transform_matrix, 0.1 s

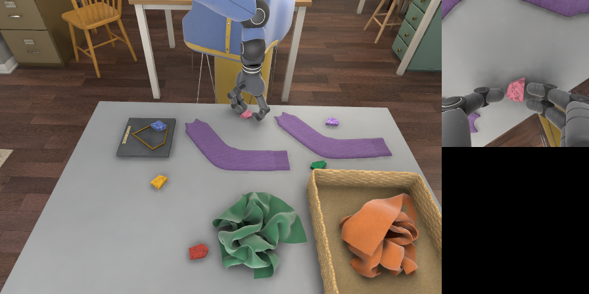R 439 263 11, 0 0 -100, -31 -95 0, 38, tips 0 -31 159, 15 29 161, -15 30 161. Camera 1242 547 726, -62 -30 -73, -44 90 0
matrix: 0.951 -0.310 0.000 0.439 -0.310 -0.951 0.005 0.263 -0.002 -0.005 -1.000 0.011; gripper: 0.038; thumb: 0.000 -0.031 0.159; index: 0.015 0.029 0.161; middle: -0.015 0.030 0.161

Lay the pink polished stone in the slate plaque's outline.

matrix: 0.951 -0.310 0.001 0.440 -0.310 -0.951 0.006 0.263 -0.001 -0.006 -1.000 0.011; gripper: 0.031; thumb: 0.000 -0.026 0.159; index: 0.015 0.024 0.161; middle: -0.015 0.025 0.161
